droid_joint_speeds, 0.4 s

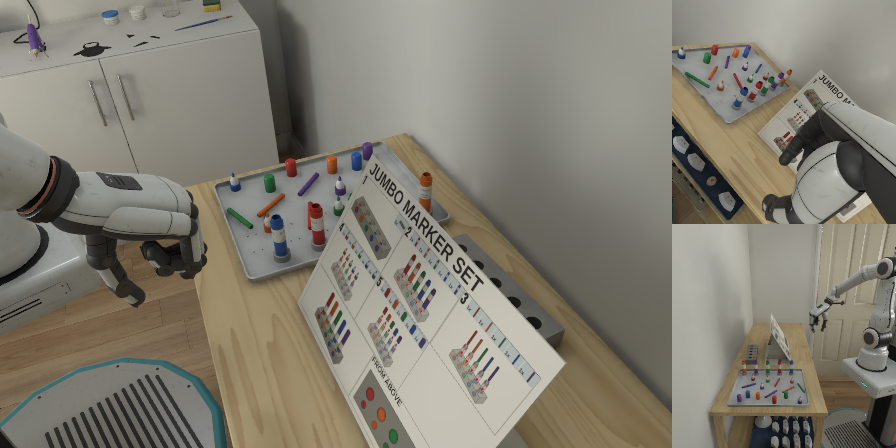R joints 83 -5 124 20 75 -124, 233 -362 233, -2 0 -100, 100 0 -2, 30, tips 21 29 177, 22 98 178, 9 62 105, -14 57 94, -30 56 84. Torso joints 496. Base. Camera 130 -900 715, 44 63 -64, 79 -61 -6

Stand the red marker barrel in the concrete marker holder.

[-0.63, -0.07, 0.13, 0.26, -0.51, 0.58, 0.84, 0.001, 0.010, -0.001, 0.000, -0.007, -0.001, 0.000, 0.001, 0.001, -0.002, 0.000, -0.001, -0.001, -0.003, 0.001, 0.000, 0.000, 0.000, 0.000]
